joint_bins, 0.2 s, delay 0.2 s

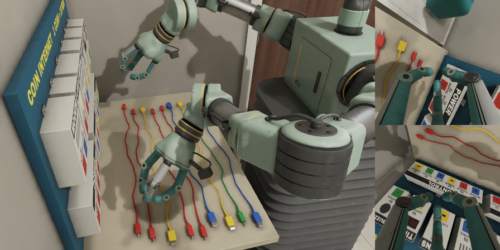R joints 111 31 -97 109 100 -110 32, 600 -161 1100, 66 -19 -73, 20 98 -7, 23, tips 0 -19 146, 17 10 147, -17 9 147. L joints 104 39 -107 118 92 -111 1, 568 244 990, 58 33 -75, 26 80 55, 23, tips 0 20 146, 16 -9 146, -17 -10 146. Torso joints 339. Base. Camera 556 709 1504, -12 -80 -58, -99 15 0

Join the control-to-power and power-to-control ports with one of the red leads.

123 126 117 114 137 119 112 41 128 128 128 128 128 128 128 128 128 128 106 118 105 151 122 142 41 128 128 128 128 128 128 128 128 128 128 128 128 128
